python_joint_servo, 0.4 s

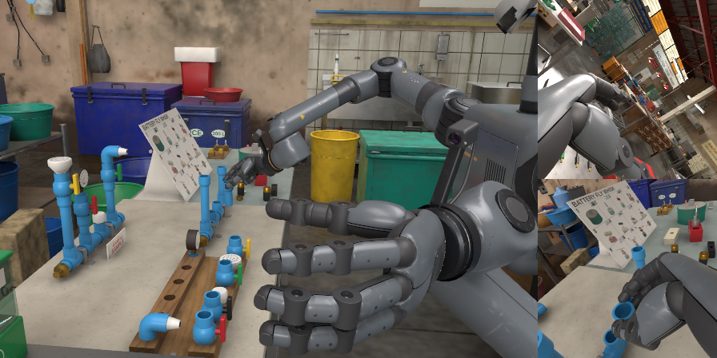R joints 94 90 -107 109 -143 63 -17, 622 -408 104, 75 7 -65, 10 -99 0, 22, tips 17 27 123, 25 66 125, 6 66 124, -14 43 56. L joints -8 39 23 135 -13 -59 139, 494 503 345, 100 0 7, 0 -100 1, 96, tips 17 13 122, 29 -106 123, 6 -107 125, -18 -107 121. Torso joints 548. Base. Camera 500 805 479, 1 -96 -29, -100 -2 2
right.servo_j([1.646, 1.579, -1.861, 1.909, -2.495, 1.103, -0.302])
right.gripper.move(0.022)
right.move_thumb(0.017, 0.027, 0.123)
right.move_index(0.025, 0.066, 0.125)
right.move_middle(0.006, 0.066, 0.124)
right.move_ring(-0.014, 0.043, 0.056)
left.servo_j([-0.148, 0.685, 0.396, 2.354, -0.225, -1.033, 2.428])
left.gripper.move(0.096)
left.move_thumb(0.017, 0.013, 0.122)
left.move_index(0.029, -0.106, 0.123)
left.move_middle(0.006, -0.107, 0.125)
left.move_ring(-0.018, -0.107, 0.121)
torso.move(0.548)
base.move(0.000, 0.000, 0.000)

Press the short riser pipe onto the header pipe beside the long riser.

right.servo_j([1.632, 1.385, -1.829, 1.603, -2.270, 1.072, -0.549])
right.gripper.move(0.007)
right.move_thumb(0.021, 0.054, 0.114)
right.move_index(0.024, 0.050, 0.120)
right.move_middle(0.006, 0.054, 0.119)
left.servo_j([-0.148, 0.685, 0.397, 2.356, -0.224, -1.033, 2.428])
